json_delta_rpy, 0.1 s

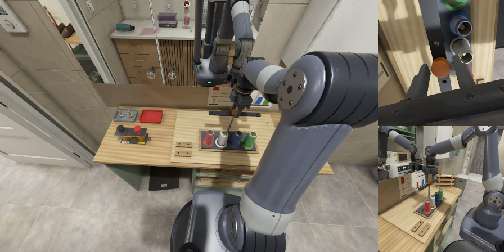R 511 59 221, 0 0 -100, -96 -29 0, 40. Base. Camera 13 171 718, 58 14 -80, 23 -97 0

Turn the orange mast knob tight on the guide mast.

{"arm": {"position": {"x": 0.0, "y": 0.2, "z": 9.4}}}
